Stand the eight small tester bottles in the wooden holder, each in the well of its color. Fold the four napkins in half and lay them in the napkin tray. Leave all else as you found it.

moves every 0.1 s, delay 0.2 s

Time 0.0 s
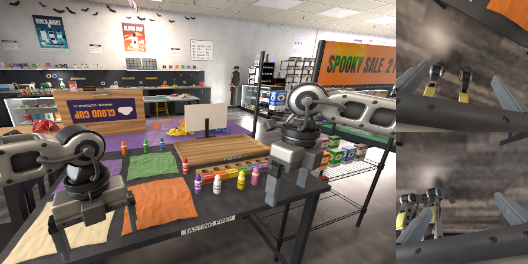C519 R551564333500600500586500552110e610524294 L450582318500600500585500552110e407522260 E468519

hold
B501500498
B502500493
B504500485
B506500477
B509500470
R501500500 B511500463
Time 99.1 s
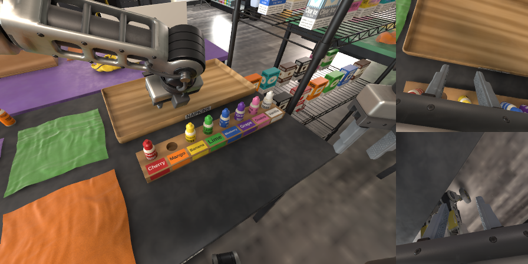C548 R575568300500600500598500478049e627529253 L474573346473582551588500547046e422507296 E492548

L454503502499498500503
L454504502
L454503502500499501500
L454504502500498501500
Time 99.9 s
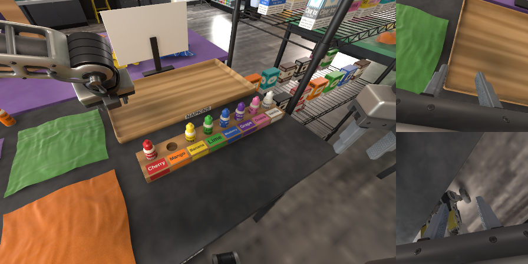C548 R575568300500600500598500478049e627529253 L435576348471582549586500551049e394510280 E492548

L454503502500498500503
L454503502
L454503502500498500500
L454504502
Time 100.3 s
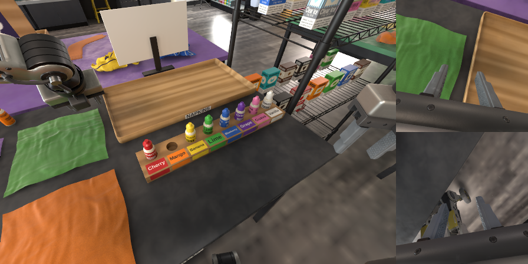C548 R575567300500600500598500478049e627529253 L416577349470582548585500553052e385512270 E492548

L454504502500498500500
L454503502
L454503502e491504485
L454503502500498501500
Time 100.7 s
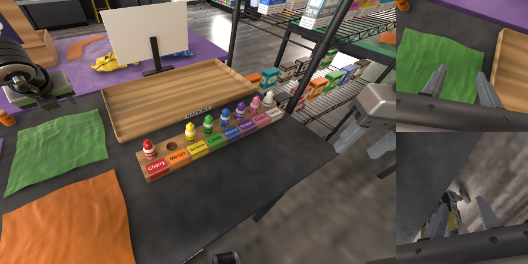C548 R575567300500600500598500478049e627529253 L396579350469582548583500555052e379515262 E492548

L454503502500498501503
L455504502500498500500
L454503502
L454503502501498500500
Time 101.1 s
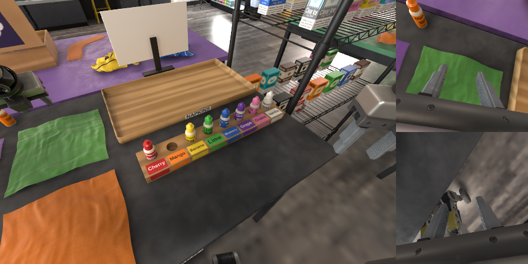C548 R575568300500600500598500478049e627529253 L374581351467582547582500557055e376518258 E492548

L454503502
L454503502500498500500
L455504502
L459506504500499500500
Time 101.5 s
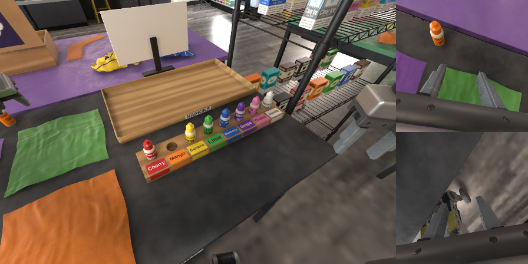C548 R575568300500600500598500478049e627529253 L357582352466582547581500559055e375521257 E492548

L464509505500499501500
L473515509
L481519511
L487521512
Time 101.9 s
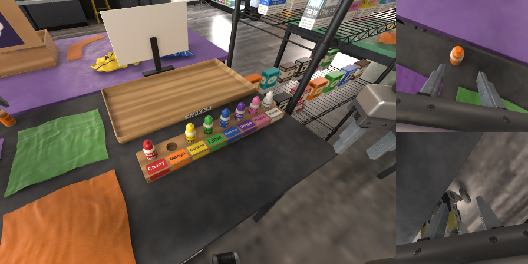C548 R575568300500600500598500478049e627529253 L340585354465582546580500560055e377524262 E492548

L490519511
L493517510
L495513508
L496510505
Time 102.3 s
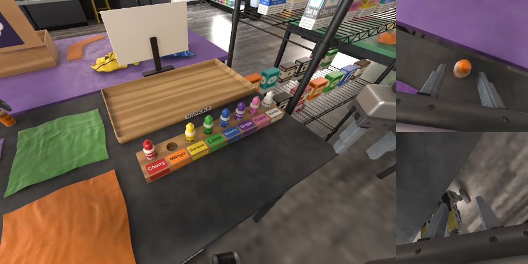C548 R575568300500600500598500478049e627529253 L334594359465582546580500560055e382531271 E492548

L497506503
L499503502
hold
hold
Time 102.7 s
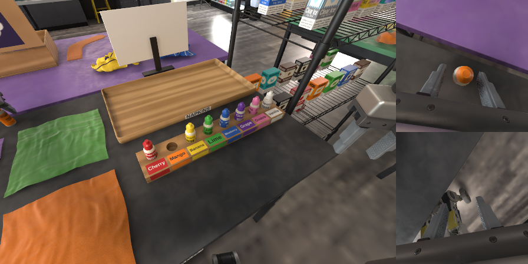C548 R575568300500600500598500478049e627529253 L333597361465582546580500560055e385535274 E492548

hold
L500500500500500500495
hold
L500500500500500500495
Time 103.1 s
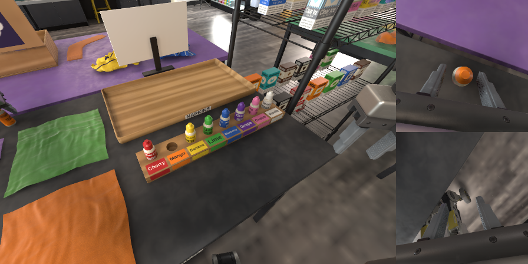C548 R575568300500600500598500478049e627529253 L333598361465582546580500560050e385535274 E492548

hold
L500500500500500500495
hold
L500500500500500500495
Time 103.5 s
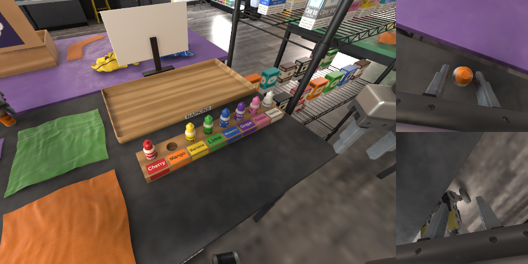C548 R575568300500600500598500478049e627529253 L333598361465582546580500560040e385535274 E492548

hold
L500500500500500500495
hold
L500500500500500500495
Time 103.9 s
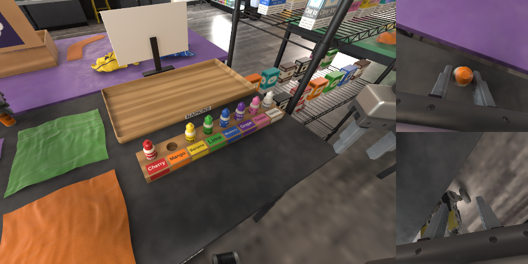C548 R575568300500600500598500478049e627529253 L333598361465582546580500560030e385535274 E492548

hold
L500500500500500500495
L500500500500500500504
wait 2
L500497500
L500494500
L499489500
L500486500
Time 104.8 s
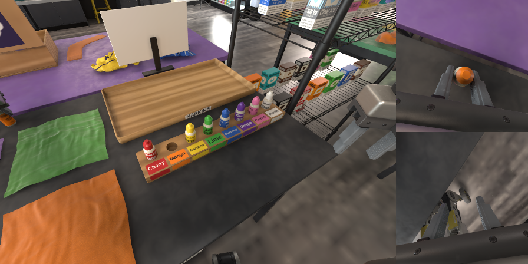C548 R575568300500600500598500478049e627529253 L333597361465582546580500560029e385534274 E492548

L501481500
L502478500
L507478499
L513481498e493482490
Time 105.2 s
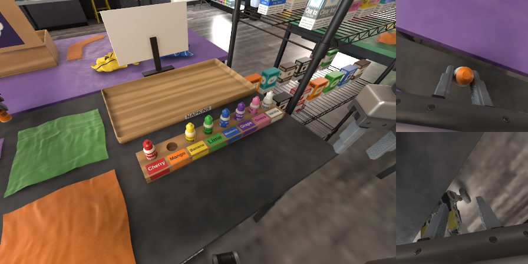C548 R575568300500600500598500478049e627529253 L333590361465582546580500560029e383530272 E492548

L523487497500501500500e492481487
L531493497
L536497497500501499500
L538499497500502499500
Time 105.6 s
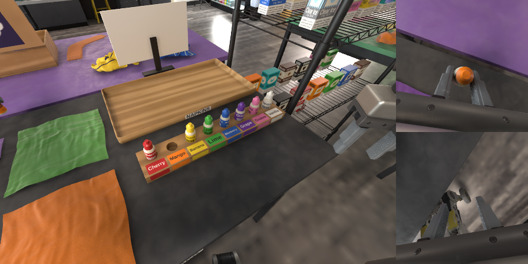C548 R575567300500600500598500478049e627529253 L340583360465582546580500560029e380522267 E492548

L539500496e495496490
L539500496500502500500e496498492
L538499497e498498496
L538499497500502500500
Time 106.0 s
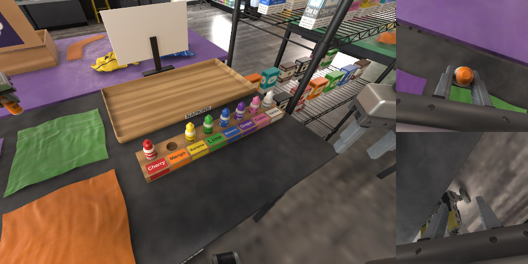C548 R575567300500600500598500478049e627529253 L357583358467582547581500558029e378520263 E492548

L539499497
L539500496500502500500
L539500496
L538500496500502499500
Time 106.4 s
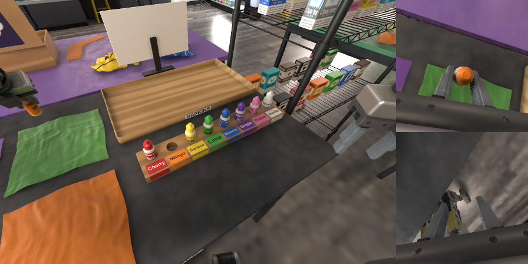C548 R575568300500600500598500478049e627529253 L373582357468582548583500556029e378519262 E492548

L538499497
L538499497499502500500
L539500497
L539500496500501500500e509493512
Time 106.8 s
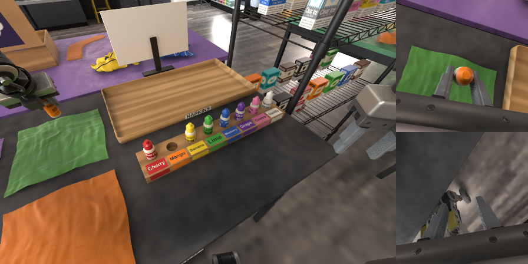C548 R575568300500600500598500478049e627529253 L389582355469582549584500554029e380518265 E492548

L539500496500502500500
L538499497500502500500
L538500497
L538500496500502500500
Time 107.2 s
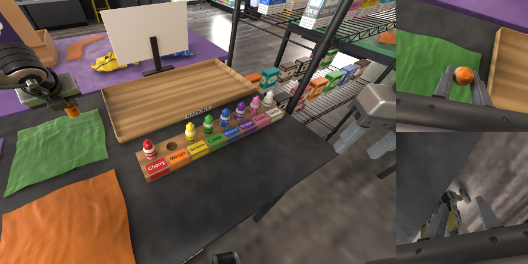C548 R575567300500600500598500478049e627529253 L406582354470582549586500552029e384515271 E492548

L539499496
L539499496500502499500
L539500496
L538500496500502500500
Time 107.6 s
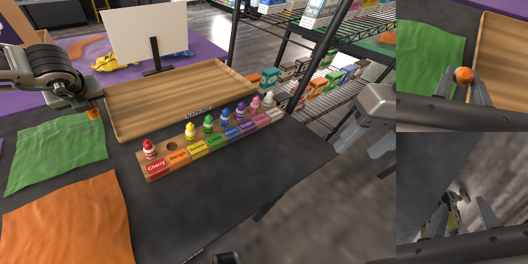C548 R575567300500600500598500478049e627529253 L422581352471582550587500550029e390514278 E492548

L538500497e522495519
L538500497500502500500
L539499497
L539499496500502500500
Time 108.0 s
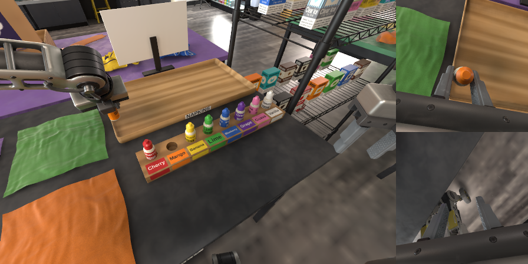C548 R575567300500600500598500478049e627529253 L438582350472582550588500548029e399513285 E492548

L539499496
L538500496500502500500
L537500495
L535500492500501500500
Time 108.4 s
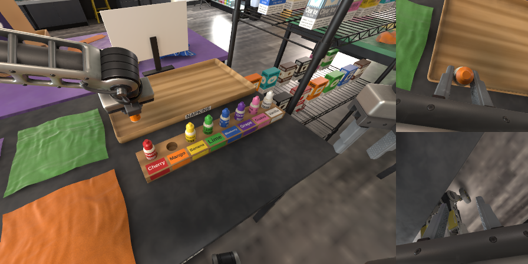C548 R575567300500600500598500478049e627529253 L455581349474582551589500546029e409512292 E492548

L532500486500501500500
L527501480
L522503475
L519503474
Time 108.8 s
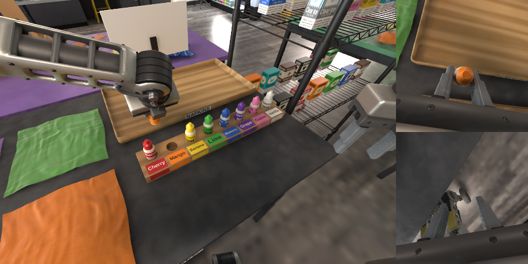C548 R575567300500600500598500478049e627529253 L469581344474582552590500544029e419513296 E492548

L516503475
L514503478
L510505484
L507508490
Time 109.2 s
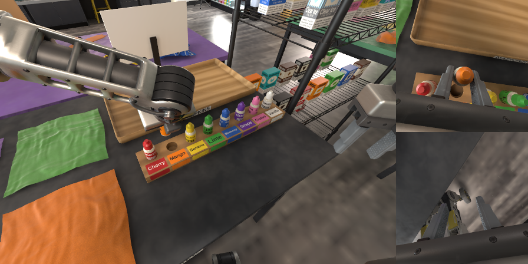C548 R575567300500600500598500478049e627529253 L477583333474582552590500544029e424513298 E492548

L503511495
L501511498
L500509500
L500506501
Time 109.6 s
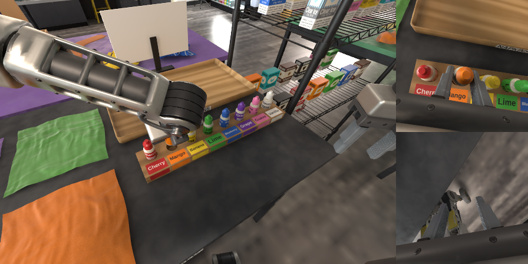C548 R575567300500600500598500478049e627529253 L479586329474582552590500544029e427515299 E492548

hold
hold
hold
L500501499
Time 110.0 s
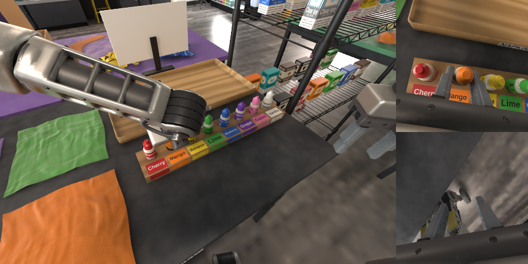C548 R575567300500600500598500478049e627529253 L480588330474582552590500544029e427516300 E492548

L500502499
L500505500
L500506500
L500508500
L500508500
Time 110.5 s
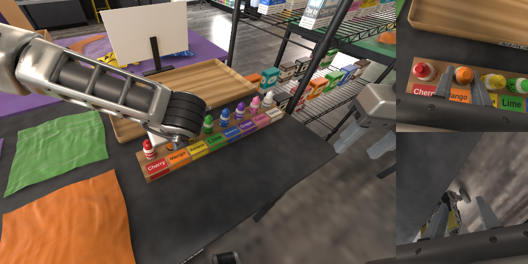C548 R575567300500600500598500478049e627529253 L479590330474582551590500544029e427517300 E492548

L500509500
L500508500
L500507500
L500506500
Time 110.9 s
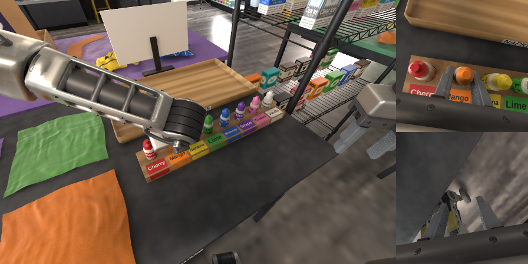C548 R575567300500600500598500478049e627529253 L480593329474582552590500544029e428519300 E492548

L500504500
L500502500
hold
hold
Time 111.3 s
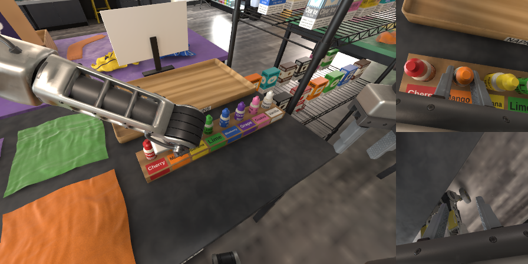C548 R575567300500600500598500478049e627529253 L479595330474582552590500544029e428520301 E492548

L500502500500500500514
hold
hold
hold
hold
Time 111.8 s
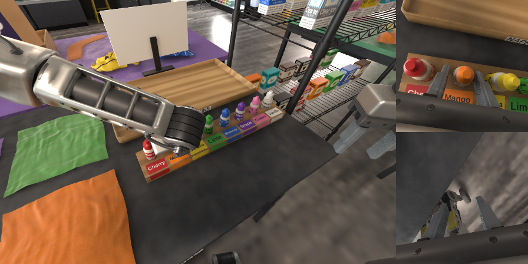C548 R575567300500600500598500478049e627529253 L479596329474582552590500544043e428520301 E492548

hold
L500496500
L500492500
L500486500
L500480500e497485497
L500473500e496481496
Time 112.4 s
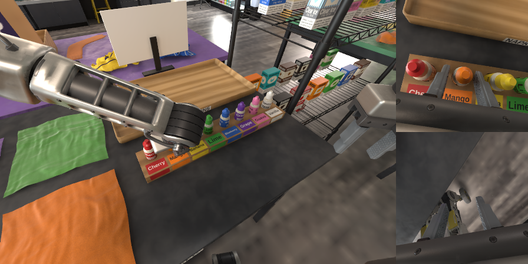C548 R575567300500600500598500478049e627529253 L480593329474582552590500544043e428518300 E492548

L500467500e494480495
L498465499499499499500e493480493
L497468498498497499500
L493476495496494498500
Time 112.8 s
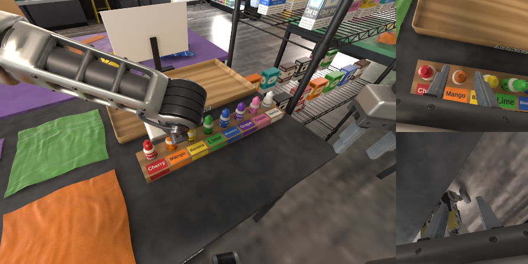C548 R575568300500600500598500478049e627529253 L479580329475582551589500545043e425510298 E492548

L490485493493491496500
L489492492493489495500
L491494493494490496500
L493495494495492497500
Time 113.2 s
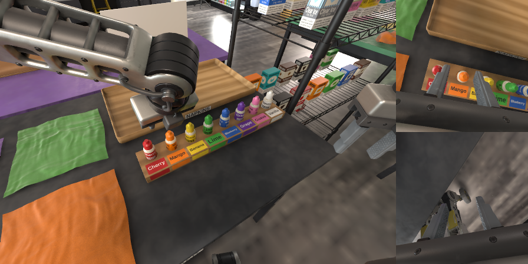C548 R575567300500600500598500478049e627529253 L476572327474587541584499555043e421507295 E492548

L494496496496494498500
L496498497497496499500
L498499498498498499500
hold
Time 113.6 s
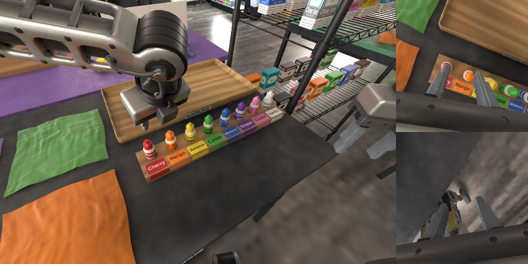C548 R575567300500600500598500478049e627529253 L473570325473590533578500563043e418507295 E492548

L499500500
hold
L500500500
B500500501
B500500509
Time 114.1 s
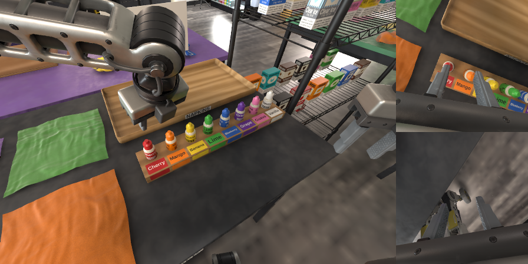C548 R575567300500600500598500478049e627529253 L473570324473591533578500563043e418507294 E492548

B500500524
L499500500 B500500541
R499500501 L499500500500499500500 B500500554
L499500500 B500500564
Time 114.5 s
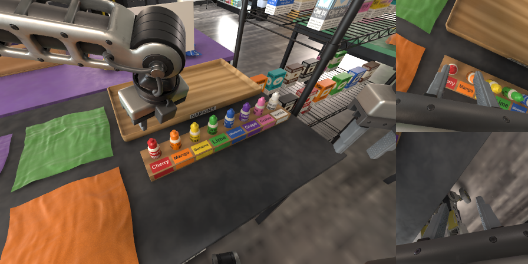C548 R575567300500600500598500478049e627529253 L473570324473591533578500563043e418507294 E492548

B500500569
R499500500 L499500500 B500500568
B500500562
B500500553
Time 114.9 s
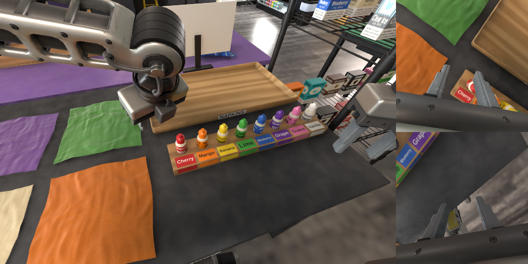C548 R575567300500600500598500478049e628529251 L472570324473591532577500564043e419507296 E492548

B500500539
R501500499 L501500500 B500500523
hold
L502500500
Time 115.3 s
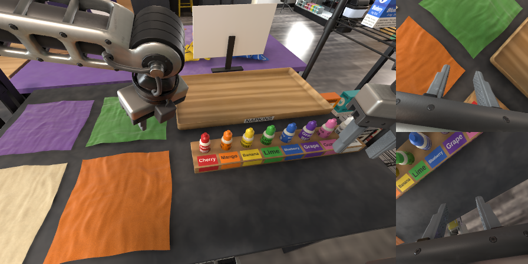C548 R575567300500600500598500478049e627529254 L473570324473591532577500564043e418507294 E492548

R501500500
hold
hold
hold
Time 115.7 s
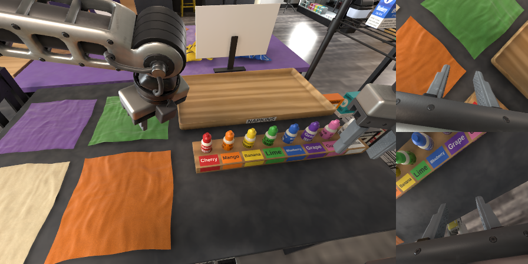C548 R575567300500600500598500478049e627529253 L473570324473591532577500564043e418507294 E492548

R497500500500502500500 L499500499500499499500
R493500499500504500500 L497501498499498499500
R486501499499506501500 L494502496499497498500
R481501498499509501503 L491503494499495496500
R475501498498512502500 L488503491498493495500
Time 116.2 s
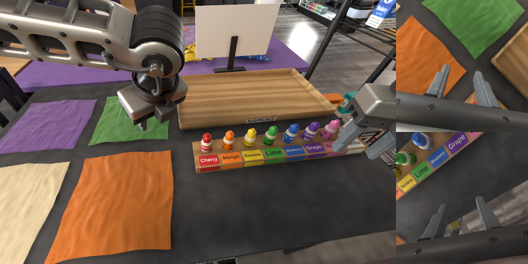C548 R573567300500600500597500474049e627528255 L472570324473591531576500565043e416507294 E492548

R471501498498514502500 L485503489498492494503
R469501498499515502500 L484504489497491494500
R469501497499515502500 L483505488497490493504
R469501497498516502500 L483505488497490493500
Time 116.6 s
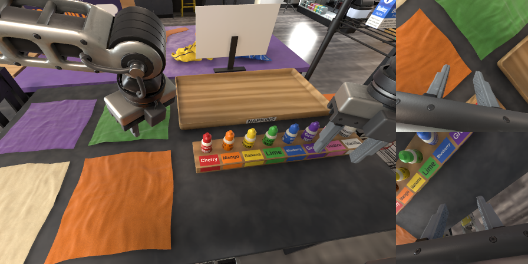C548 R562568299497600498590501457052e624525266 L467572320478594527569496573046e408509291 E492548

R468501498498516502500 L483504487497490493500
R468501498498516502500e485488528 L483504488497490493500
R469501498498516502500e484487526 L483504488497489493500
R469501498499516502500 L483504487497490493500
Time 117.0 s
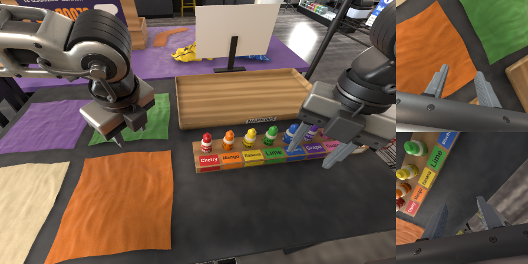C548 R549568298494600497578502438052e619520278 L459573315484597519557493582047e398512285 E492548

R469501498499515502500 L483504488497490493503
R468501498498515502500 L483505488497490493500
R468501498498516502503 L483505488497490493500
R468501498499516502500 L483504488498490493500
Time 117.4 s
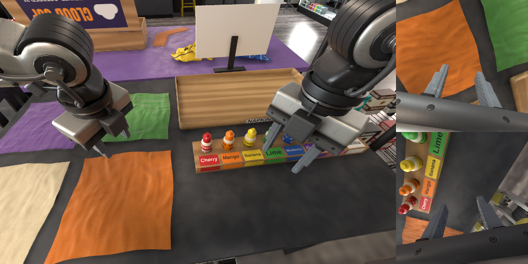C548 R535569297491600496562503422052e610516289 L452575310492599513542491590050e388516276 E492548

R469501498499516502500e476490521 L483504488498490493500
R469501498498516502500e475488519 L483504488497490493500
R469501498498515502500 L483504488497490493503
R469501498499515502500 L483504488497490493500
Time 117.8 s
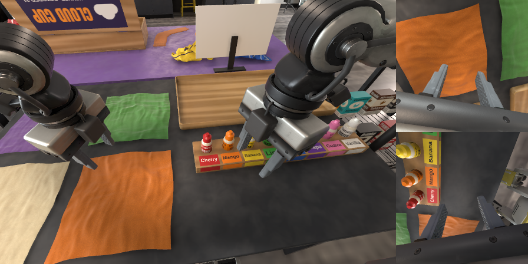C548 R522569297488599496542502409055e599511299 L445577305501600509528491596050e379519265 E492548

R468501498499515503500 L484504488497490493500
R467503499498514503500 L483504489497490493500
R466506500498512502500 L483503489497490493500
R464509500499507503500 L483503488497490493500
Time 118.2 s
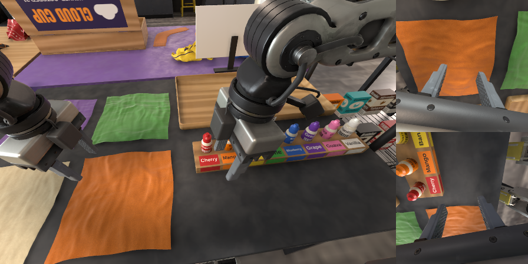C548 R508570296484599497521501402055e587509306 L438579299510599506512493599053e373523252 E492548

R463511500500502503500 L484504488497490493503
R462513501500500503500 L485506489497490493500
R461515502500500504500e464505510 L486508491497490493500
R462516502500500504500 L490513493498492495500
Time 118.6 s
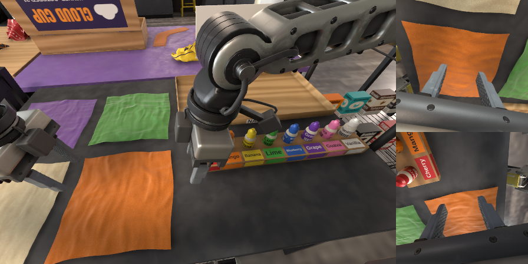C548 R493574296480598497513500401055e572510313 L431580295520598504497497600056e370527239 E492548

R465516501500500504500 L495518495499496497500
R472521501 L499523497
R480525501500500502500 L501525500
R489529501 L502524501
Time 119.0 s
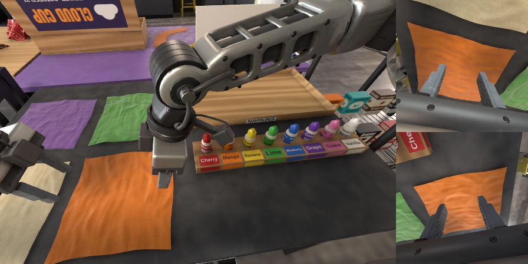C548 R477581297476597497513500401055e558514316 L427587292526596503488500599056e369529233 E492548

R497530501 L502521500
R500528500 L502518500
R500524500 L502516501
R500520500 L502513501
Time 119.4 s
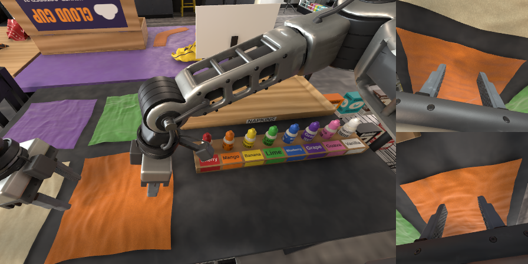C548 R473593297475597497513500401055e554522317 L428596292526597503488500599056e369530235 E492548

R501516500 L501510500
R500511500 L501507500
R500507500 L501505500
hold
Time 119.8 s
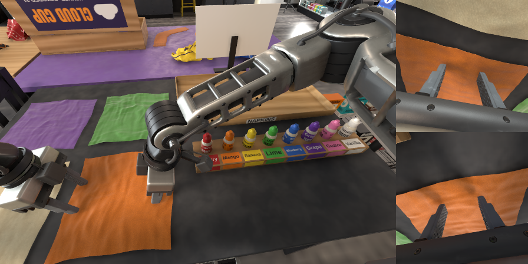C548 R473601297474597497513500401055e553526317 L428602292526597503488500599056e369531237 E492548

hold
R500500500
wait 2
R500501500 L500501500
hold
R500503500 L500503500
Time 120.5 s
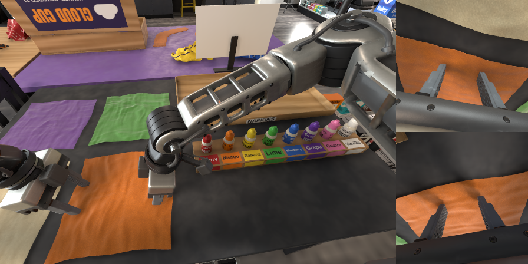C548 R473603297474597497513500401055e553527317 L429603292526597503488500599056e369532237 E492548

R500504500 L500504500
R500504500 L500505499
R500504500 L500504500
R500504500 L500503500e500497503
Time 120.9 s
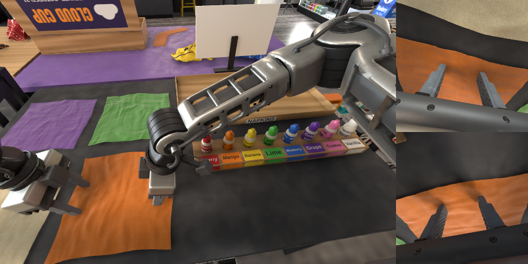C548 R473604297474597497513500401055e553527317 L429604292526597503488500599056e369532237 E492548

R500503500 L500503500
R500502500
R500502499 L500502499
L500502499500500500497
